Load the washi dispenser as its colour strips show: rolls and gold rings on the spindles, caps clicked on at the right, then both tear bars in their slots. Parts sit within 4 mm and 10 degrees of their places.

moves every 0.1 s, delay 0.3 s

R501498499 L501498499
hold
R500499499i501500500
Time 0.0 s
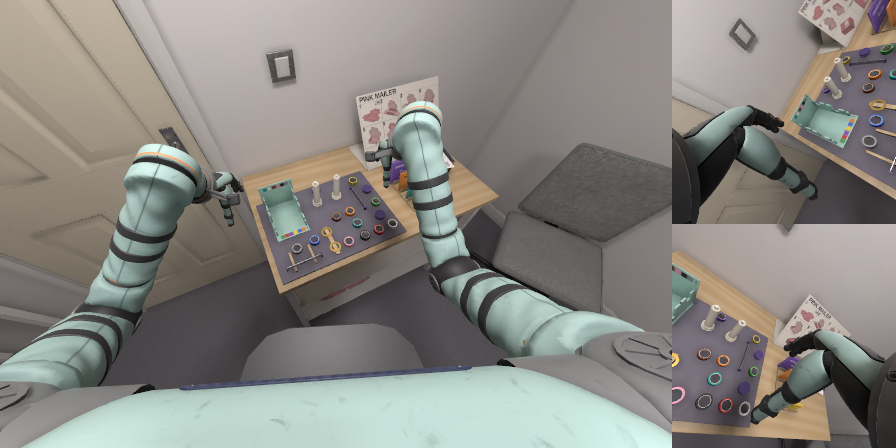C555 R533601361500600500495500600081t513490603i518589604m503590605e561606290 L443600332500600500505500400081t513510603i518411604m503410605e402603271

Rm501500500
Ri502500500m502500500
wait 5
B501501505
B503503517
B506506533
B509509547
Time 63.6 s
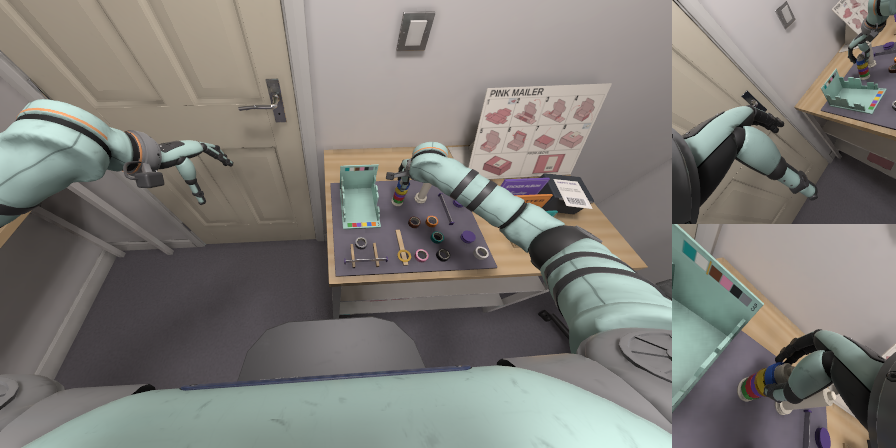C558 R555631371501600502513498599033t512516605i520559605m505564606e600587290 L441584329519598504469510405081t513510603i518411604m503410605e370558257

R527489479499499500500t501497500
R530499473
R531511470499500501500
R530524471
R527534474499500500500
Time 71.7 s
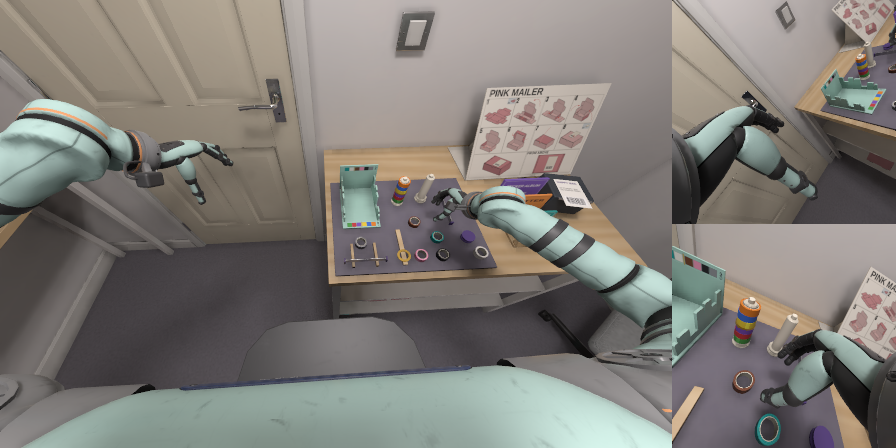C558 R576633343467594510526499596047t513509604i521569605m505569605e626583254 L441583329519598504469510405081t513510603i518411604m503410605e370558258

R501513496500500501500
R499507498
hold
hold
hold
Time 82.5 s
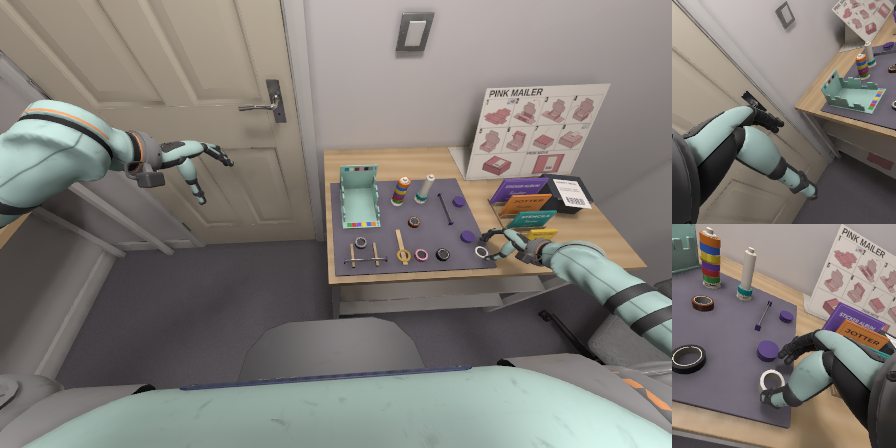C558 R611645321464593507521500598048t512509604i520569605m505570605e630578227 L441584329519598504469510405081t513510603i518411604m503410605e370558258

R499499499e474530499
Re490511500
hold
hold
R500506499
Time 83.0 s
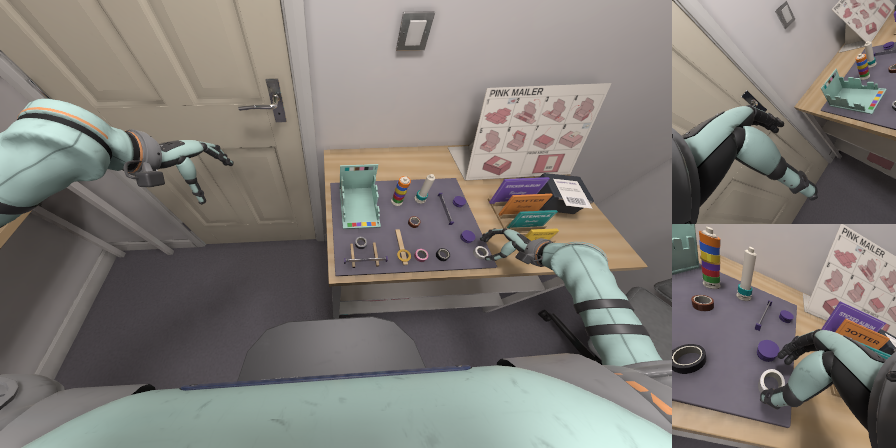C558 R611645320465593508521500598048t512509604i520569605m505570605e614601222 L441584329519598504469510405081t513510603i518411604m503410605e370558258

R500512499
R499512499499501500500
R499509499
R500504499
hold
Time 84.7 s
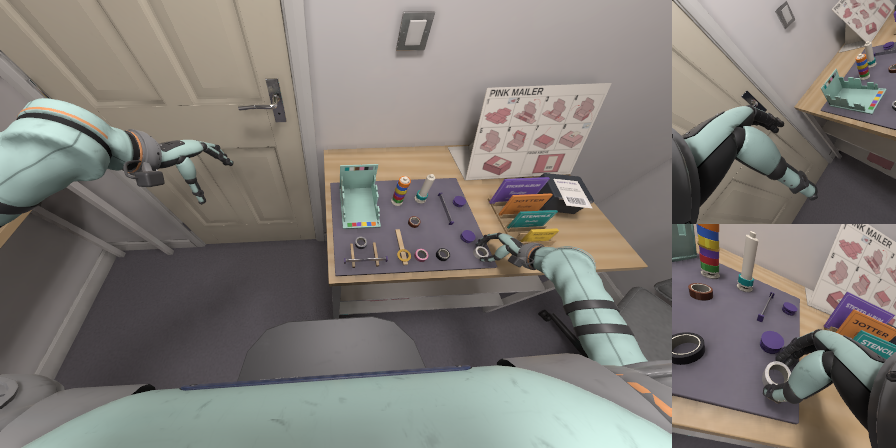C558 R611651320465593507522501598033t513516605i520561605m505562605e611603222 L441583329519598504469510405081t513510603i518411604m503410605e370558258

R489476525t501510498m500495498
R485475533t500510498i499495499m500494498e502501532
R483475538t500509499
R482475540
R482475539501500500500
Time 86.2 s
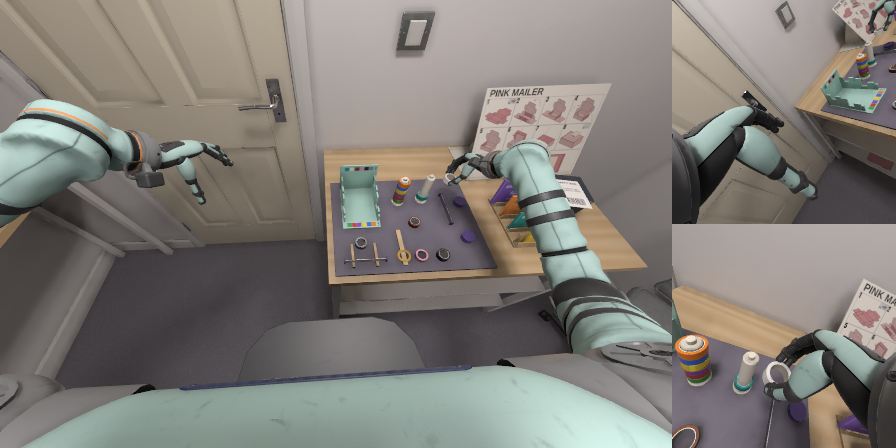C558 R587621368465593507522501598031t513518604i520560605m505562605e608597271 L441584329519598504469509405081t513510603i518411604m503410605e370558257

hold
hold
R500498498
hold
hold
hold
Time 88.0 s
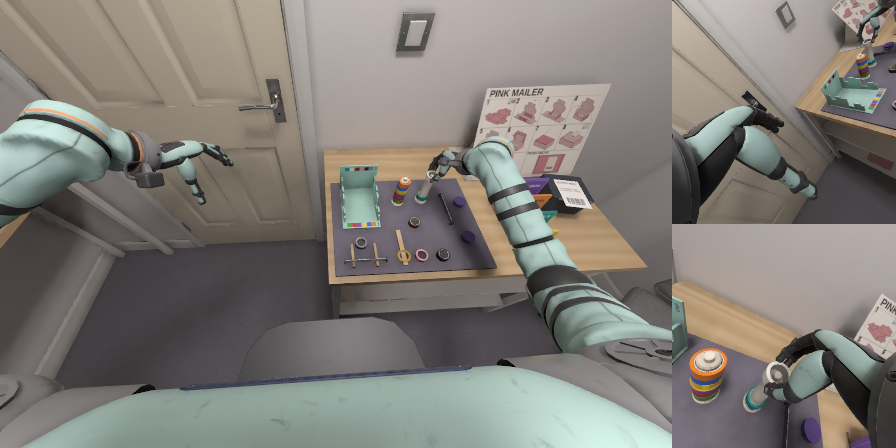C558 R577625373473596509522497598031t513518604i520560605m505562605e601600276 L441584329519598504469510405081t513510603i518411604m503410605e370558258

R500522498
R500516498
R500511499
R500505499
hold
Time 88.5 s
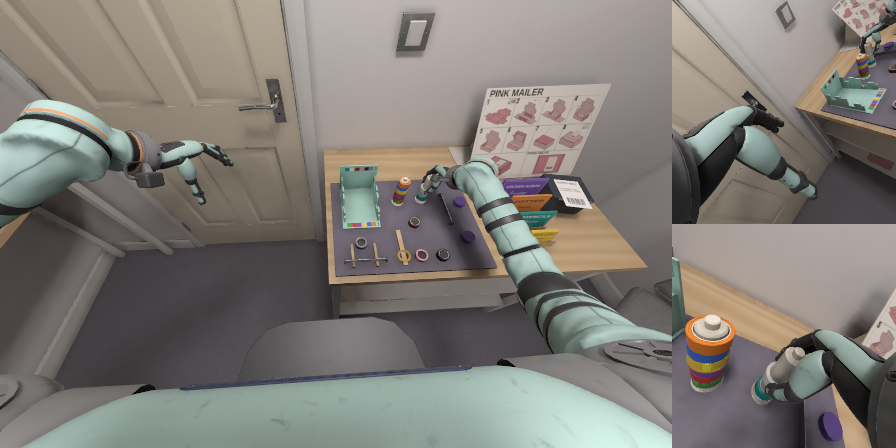C558 R577639373473596509522497598030t511518604i520560605m505562605e598603274 L441584329519598504469510405081t513510603i518411604m503410605e370558257

hold
Rt501507498i500497499m500496499
R501497499t500503500i500499500m500499500
Rt500499500i500501500m500501500
R500496499t500499500i500502500m500501500
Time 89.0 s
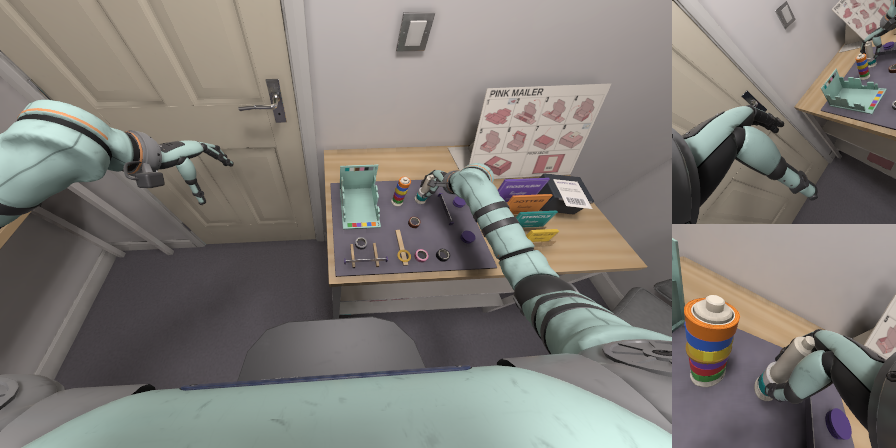C558 R577643373473596509522497598030t511518604i520560605m505562605e597604273 L441584329519598504469510405081t513510603i518411604m503410605e370558258

R500491499t500498500i500502500m500502500
R501485499t500498500i500503500m500502500
R507479499t500495500i500506500m500505500
R513474498500501500500t501496500m500504500
R515470496500502501500m500502500
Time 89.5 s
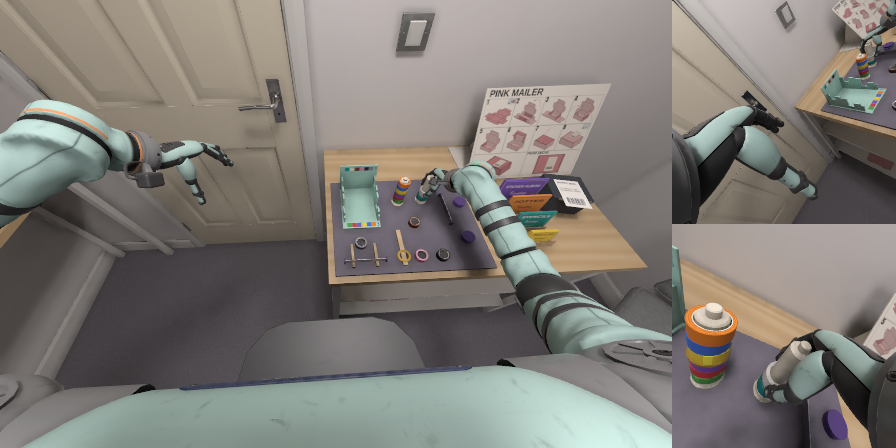C558 R577640373473596509522497598035t511515604i520562605m506564605e598604273 L441584329519598504469510405081t513510603i518411604m503410605e370558258

R514468495501504502500
R503470492501505503500
R491475487501506504500
R481480482502508504500
R476485478502509504500
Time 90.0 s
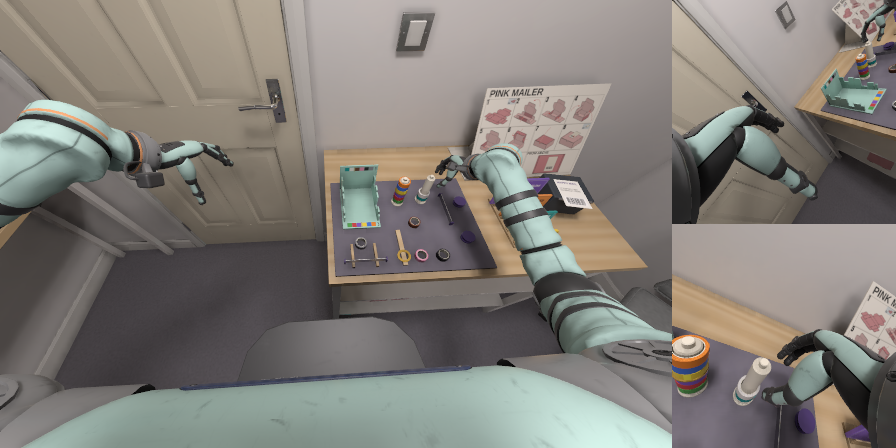C558 R583625371472595511526496596044t512511604i520568605m506568605e603600273 L441584329519598504469510405081t513510603i518411604m503410605e370558257

R480491481501506503500
R487497487
R493500493500500501500
hold
hold
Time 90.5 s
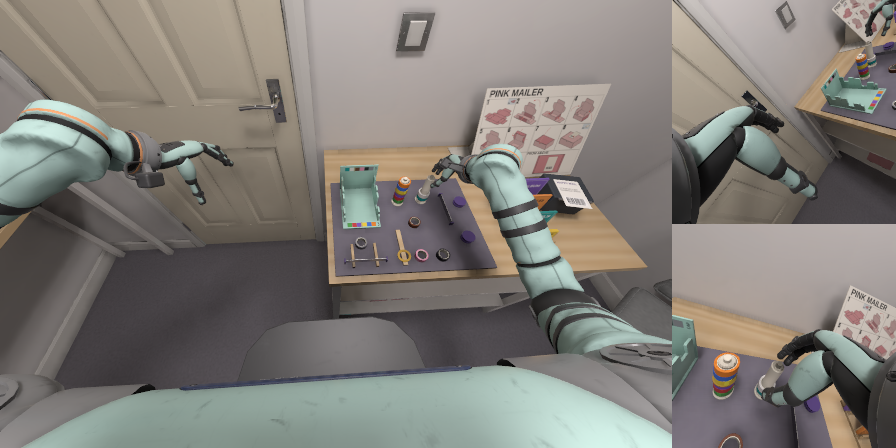C558 R573617363468593518538496592044t512511604i520568605m506568605e603604268 L441584329519598504469510405081t513510603i518411604m503410605e370558258

R501498499
hold
hold
hold
hold
hold
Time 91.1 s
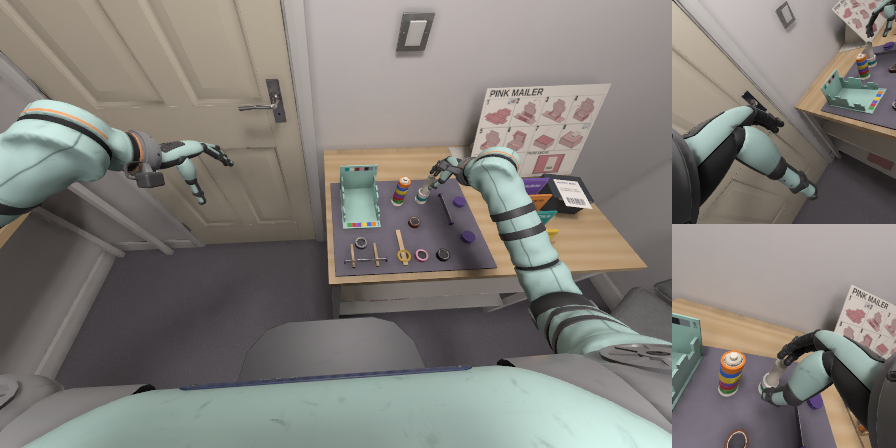C558 R572618362467593518538496592044t512511604i520568605m506568605e602605267 L441584329519598504469510405081t513510603i518411604m503410605e370558258

Rt500499500i499501500m500499500
R500498498t500495501i498506501m499492498
Rt501487501i496514501m499476483
Rt501482500i495516500m499471466
Rt501484498i495514497m500481466
Rt500490498m500493478
Rm501498489
Rm501498494
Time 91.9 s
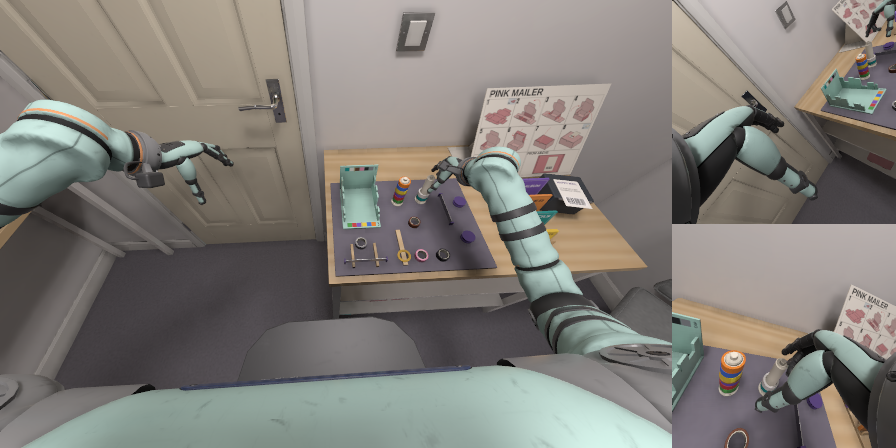C558 R572618361467593518538496592052t513497605i516583606m504540581e602605267 L441584329519598504469510405081t513510603i518411604m503410605e370558258

Ri499501500m500499496
R499501495501501500500t500504501i499492499m500500498
R495505487501503501500t500508500i499483490
R491511477501506503500t500511496i500483488
R487517467502509505500t500513489i500493491
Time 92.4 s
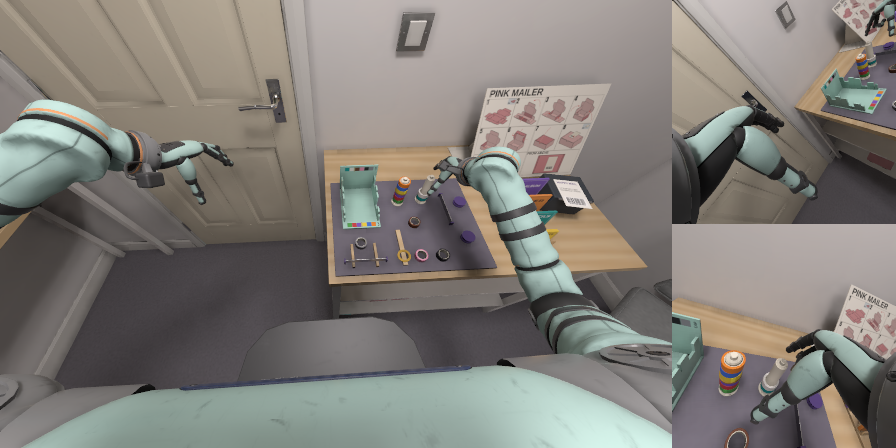C558 R572618361467593518539496592060t513490603i513589604m505536563e602605267 L441584329519598504469510405081t513510603i518411604m503410605e370558258

R484520461502510505500t500511488i500498496
R482522460502510505500t500505499i500497499m500500499
R482522459503511506500t499498501i500499498m501500500
R482521458503511506500t500501497i500501500m500500501
R483521459502510505500t500503497i500499500m499500500
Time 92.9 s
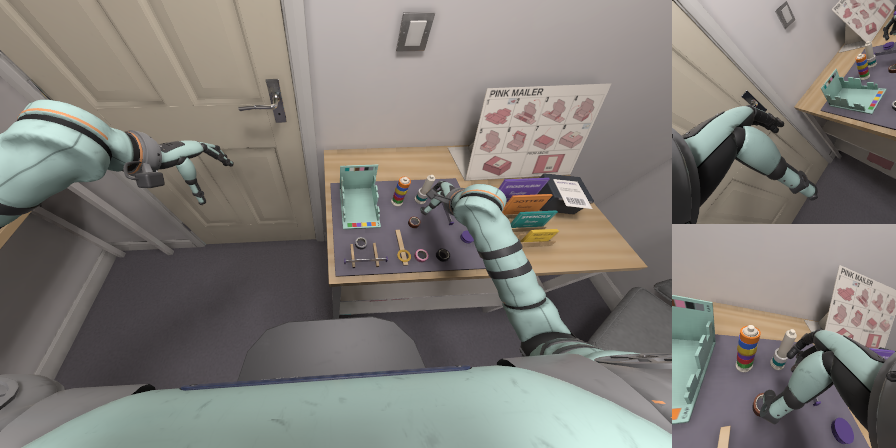C558 R565626346464590526552496585034t513507594i513570593m505537562e597613252 L441584329519598504469510405081t513510603i518411604m503410605e370558258

R484522461502510505500t500506498i501495500m500500498
R485522467502509505500t500500498i500500499m500500499
R488521475501508504500t500500499i500500499e484499470
R493519484501506503500t499499497i499503499m500500501e491498481
R498515493t500500498m500500501e496499490
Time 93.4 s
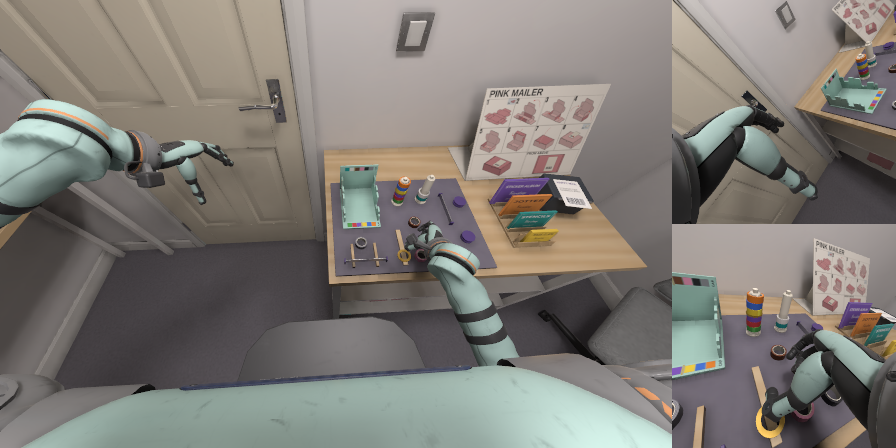C558 R555639325461584539569498573029t513510594i513567592m505537561e583620225 L441584329519598504469510405081t513510603i518411604m503410605e370558258

R500510498i500501500
R501504499
hold
hold
hold
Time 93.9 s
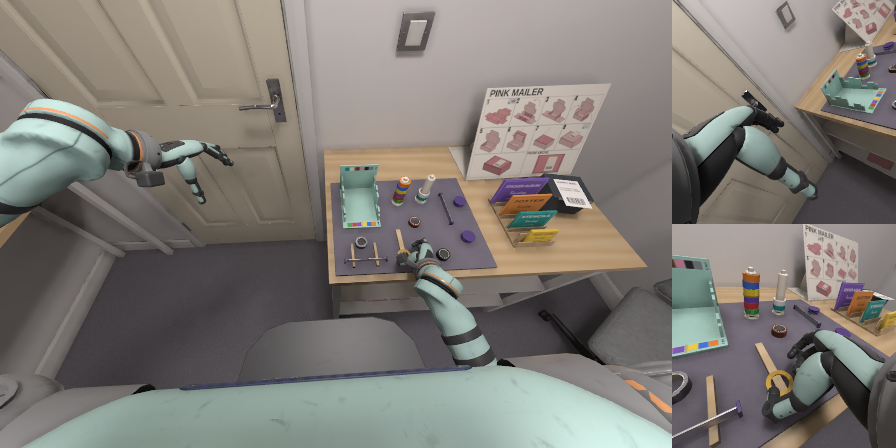C558 R552647319461582542573500568031t513509591i513570591m505536562e578619215 L441584329519598504469510405081t513510603i518411604m503410605e370558258

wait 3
R501499500
hold
R501499500
hold
hold
R501506499
R501512499
R500512499
R500509499
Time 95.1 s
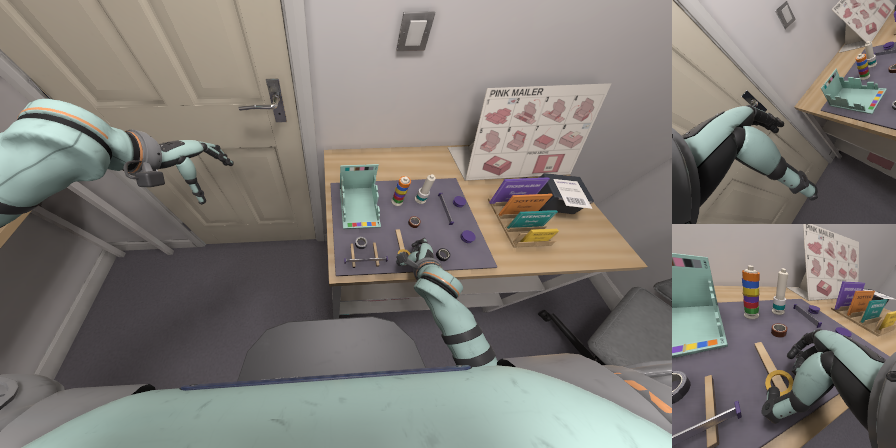C558 R552648319461582542573500568031t513509591i513569591m505536562e579619215 L441584329519598504469510405081t513510603i518411604m503410605e370558258

hold
R501500499
hold
hold
Rt500502500i500497500
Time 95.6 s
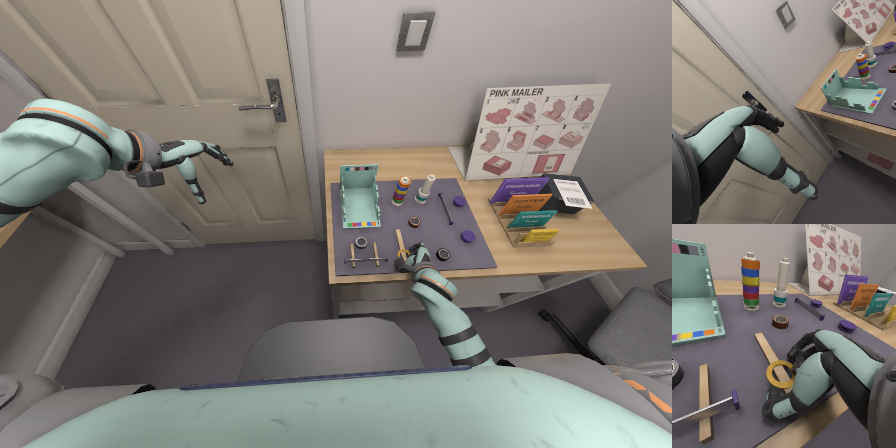C558 R552653319461582542573500568031t513509591i513569591m505536562e578619215 L441584329519598504469510405081t513510603i518411604m503410605e370558258

Rt500505499i500495500
hold
Rt501505500i501495500
Ri501495500
Ri501495500
Rt500502500i500495500
Rt499499500i500499500
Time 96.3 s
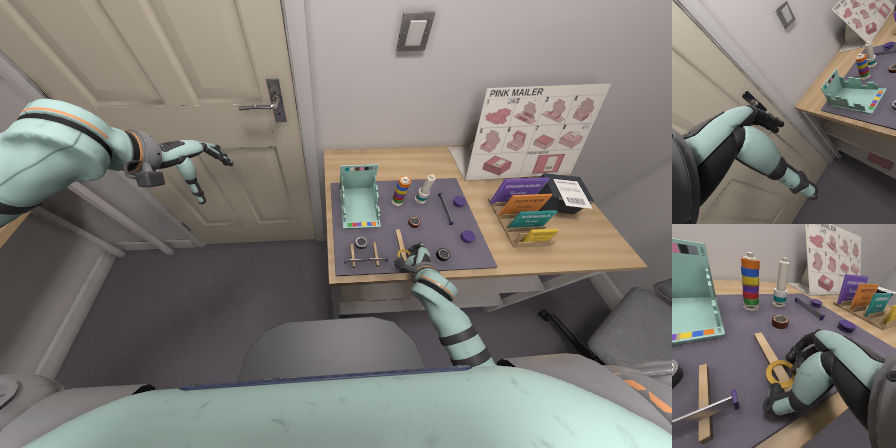C558 R553653319461582542573500568024t513514590i513564591m505536562e578619215 L441584329519598504469510405081t513510603i518411604m503410605e370558258

Rt499502499i500497499m500500498
Rm500500497
R501498500t500504499i500496499
R502494502i501495499m500500497
R505490506t500504499
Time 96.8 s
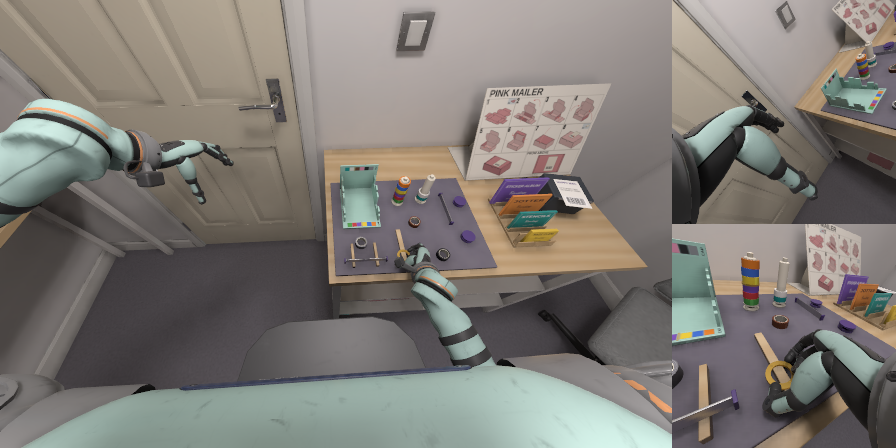C558 R553653319461582542573500568022t513515591i514561592m505537562e578619215 L441584329519598504469510405081t513510603i518411604m503410605e370558258

R512488516500497501500m500500497e517499517
R520487526500495500500e529497528
R525482534500493500500
R528476539500491500500m500500498
R528473540500491500500
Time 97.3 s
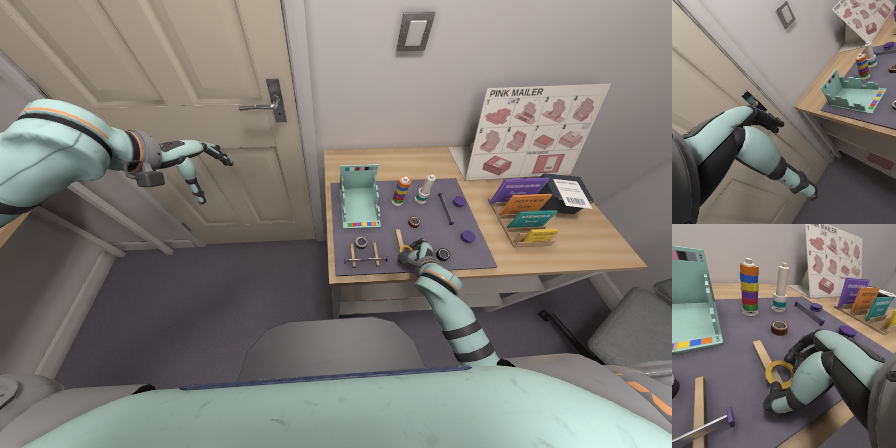C557 R555650323460582541572500569021t513515591i514562592m505537557e582620219 L441584329519598504469510405081t513510603i518411604m503410605e371558258

R528473539500491500500
R528474539501491501500e536474540
R528474539501491501500
R526474539500492500500
R523475537500493500500
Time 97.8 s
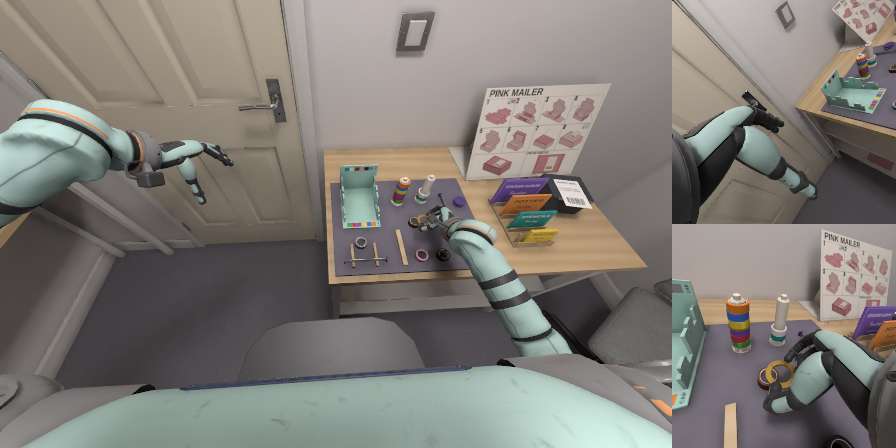C558 R569639344454582534560500580021t513515591i514562592m505537555e601613240 L441584329519598504469510405081t513510603i518411604m503410605e370558258

R517479530501495500500
R511484522501497500500
R503490514
R496495508
R496498503
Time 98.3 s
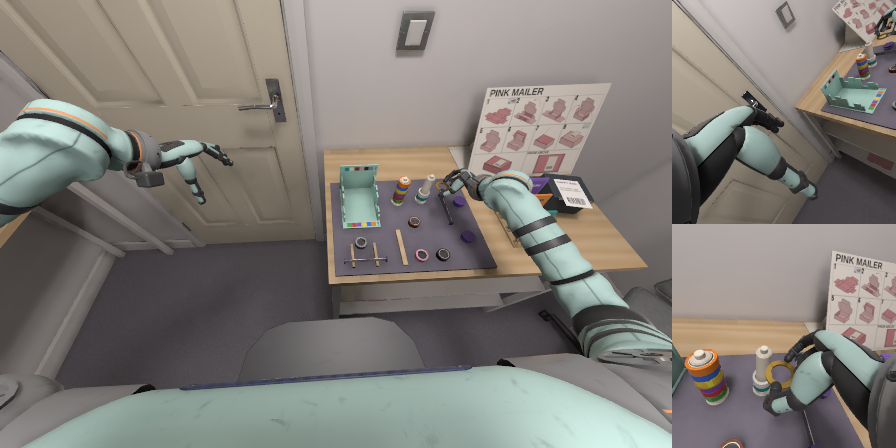C558 R582626364449582527548500588021t513515591i514562592m505537555e613598260 L441584329519598504469510405081t513510603i518411604m503410605e370558258

hold
R499499499
hold
hold
hold
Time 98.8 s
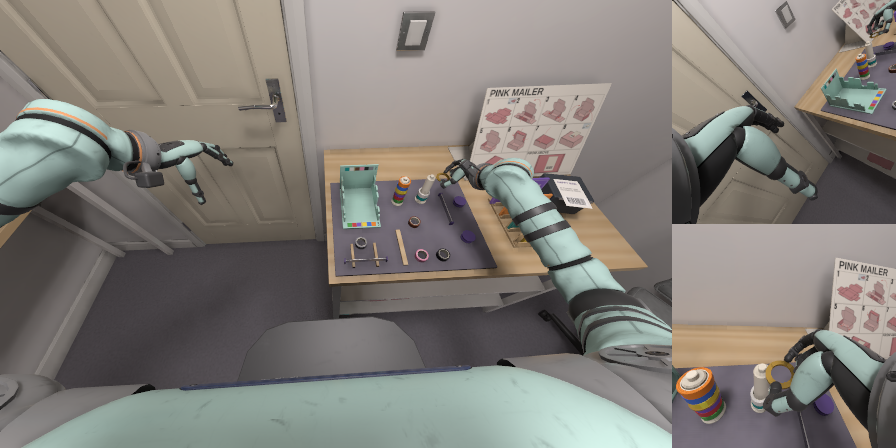C558 R582624369449582527547500588021t513515591i514562592m505537555e613596264 L441584329519598504469510405081t513510603i518411604m503410605e370558258

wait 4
R492500504
R484501510500499500500
R486503509
R491506505
R495507502
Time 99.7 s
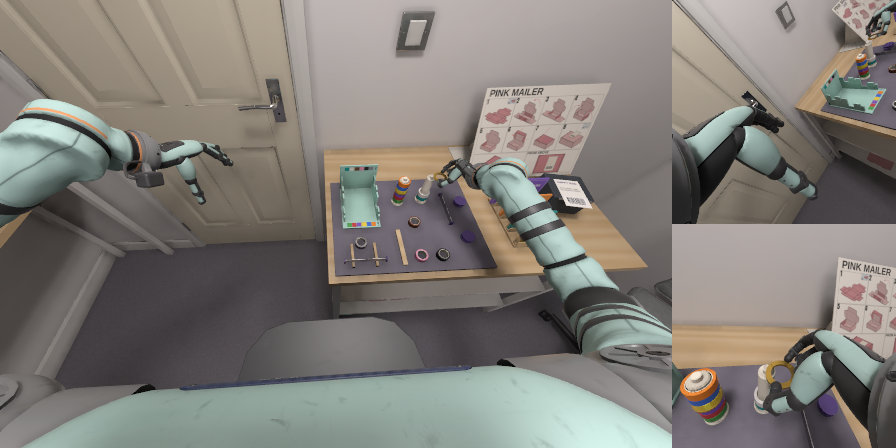C558 R580624371449582527547500589021t513515591i514562592m505537555e611597266 L441583329519598504469510405081t513510603i518411604m503410605e370558258

R499509500
R501516499
R501524499
R500526499
R500525499
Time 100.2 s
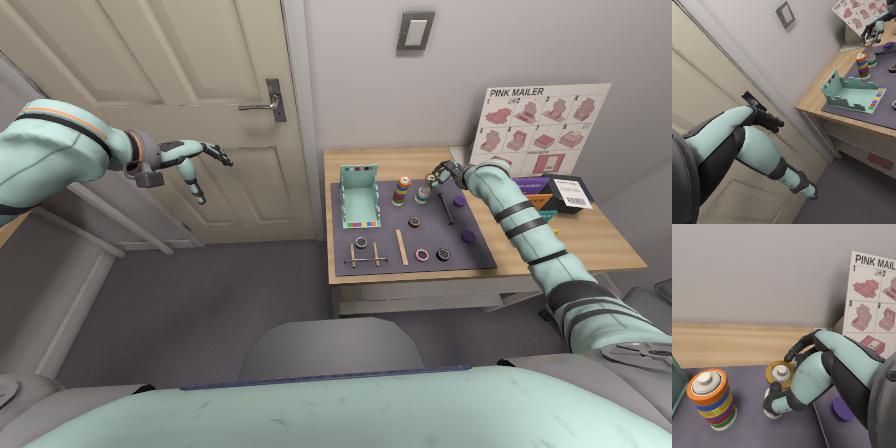C558 R576629373449582527546500589021t513515591i514562592m505537555e607599269 L441583329519598504469510405081t513510603i518411604m503410605e370558258

R500519499
R500513498
R500506498
Rt501504499i500494498m500501499
hold
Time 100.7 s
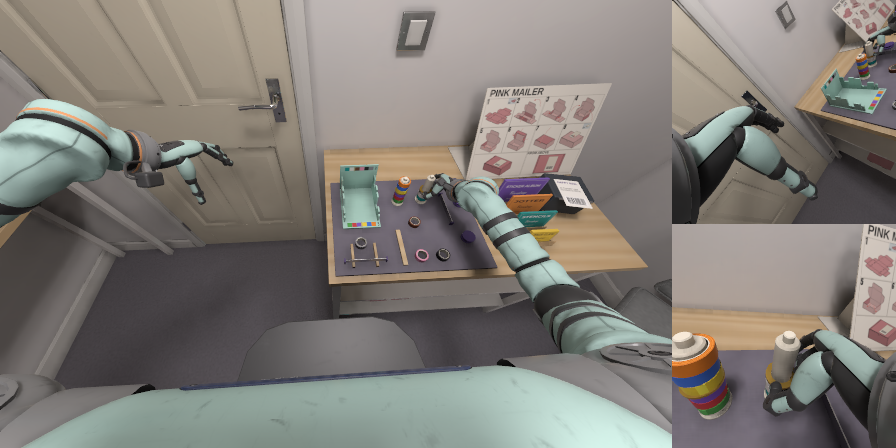C558 R577643373449582526546500589021t513515591i514562592m505537555e604603268 L441584329519598504469510405081t513510603i518411604m503410605e370558257

hold
Rt500502499i500497499
R500497499t499500500i501500500m500499501
Rt499499500i500501500
R500496499t499498500i500502500
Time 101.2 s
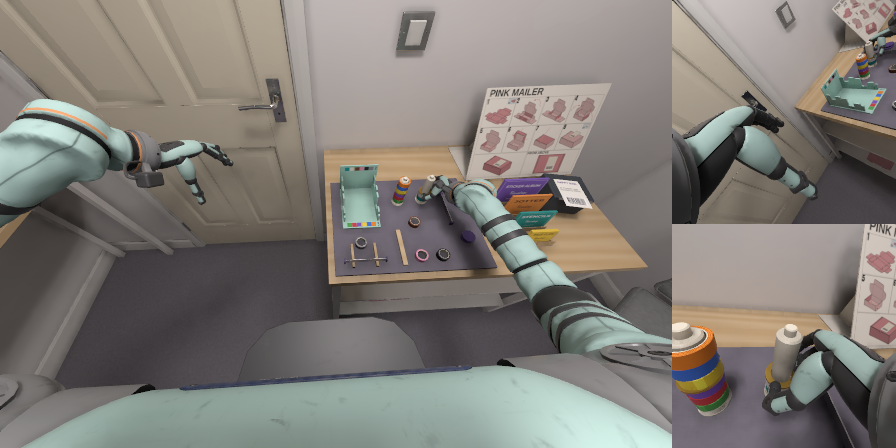C558 R576644373449582527546500589022t514515591i514561592m505538554e603603268 L441584329519598504469510405081t513510603i518411604m503410605e370558258

R500492499t499497500i499504500m500500501
R501487499t499494500i499508499m500500504
R503483497t498495500m500500505
R506479495t499497500m500500505
R510474491500500499500t501499500i500501500m500500504
